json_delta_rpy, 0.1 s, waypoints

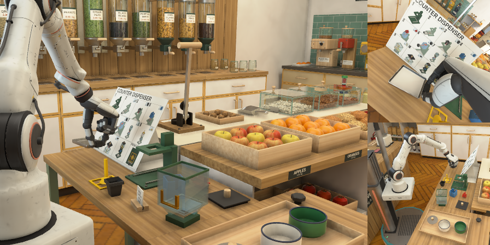R 629 371 112, -5 6 -100, 99 -16 -6, 10, tips 21 44 177, 22 88 178, 9 62 93, -14 58 83, -30 58 75. Base. Camera -333 -707 515, 79 57 -23, 58 -81 1

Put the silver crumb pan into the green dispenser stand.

{"arm": {"position": {"x": -15.5, "y": -52.3, "z": 23.5}, "rotation": {"roll": 0.0, "pitch": 5.6, "yaw": -20.4}, "grip": 0.00, "thumb": {"thumb_x": 2.4, "thumb_y": 25.8, "thumb_z": -8.1}, "index": {"index_x": 3.7, "index_y": -24.7, "index_z": -8.3}, "middle": {"middle_x": 0.0, "middle_y": 2.4, "middle_z": -3.3}, "ring": {"ring_x": -0.4, "ring_y": 2.3, "ring_z": -3.1}, "little": {"little_x": 0.1, "little_y": 0.7, "little_z": -2.1}}, "base": {"forward": 0.3, "left": 0.5, "turn_left": 0.0}}
